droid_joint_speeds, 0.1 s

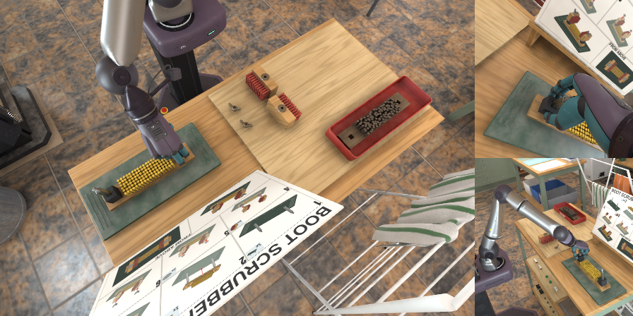R joints 12 27 -33 101 62 41 -80, 512 -245 72, -1 3 -100, 100 -3 -1, 27, tips 14 24 124, 24 66 126, 6 66 125, -10 43 56, -22 41 51. Torso joints 607. Base. Camera 783 -242 660, -26 19 -95, 57 82 1

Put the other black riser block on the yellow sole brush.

[-0.01, 0.01, -0.01, 0.01, 0.03, 0.00, -0.02, 0.88, -0.006, -0.048, 0.020, 0.005, 0.019, 0.004, 0.007, 0.031, 0.021, 0.000, 0.000, 0.000, 0.000, 0.000, 0.000, -0.001, 0.000, 0.000, 0.00]
